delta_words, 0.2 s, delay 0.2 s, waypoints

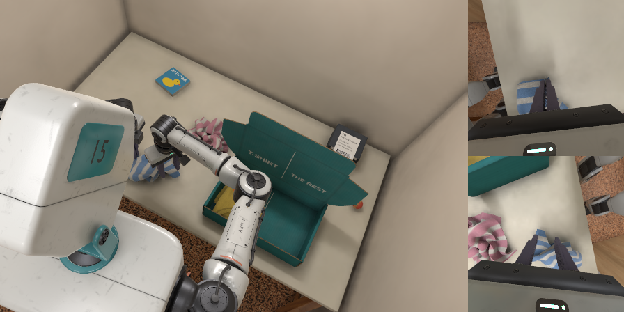R -97 1125 537, 0 100 0, -82 0 -57, 44. L -225 1150 603, 0 100 0, 36 0 93, 3. Base. Camera 1179, 9 88 47, 99 -11 0

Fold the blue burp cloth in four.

R right 5 down 25 near 5 tipnear 2 ccw 4 tipleft 2 L right 1 close 3 B500500500
